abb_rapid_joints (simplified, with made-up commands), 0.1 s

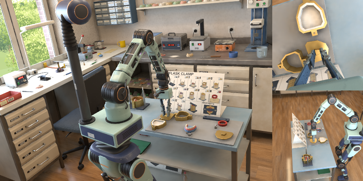R joints 2 46 6 106 -10 29 1, 505 28 42, -1 0 -100, -17 99 0, 22. Torso joints 413. Base. Camera -885 -972 893, 69 62 -36, 62 -77 -13
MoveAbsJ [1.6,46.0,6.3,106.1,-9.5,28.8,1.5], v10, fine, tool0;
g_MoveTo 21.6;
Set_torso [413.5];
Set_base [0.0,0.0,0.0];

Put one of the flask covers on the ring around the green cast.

MoveAbsJ [1.1,45.1,6.7,106.1,-9.6,29.7,1.3], v40, fine, tool0;
g_MoveTo 12.8;
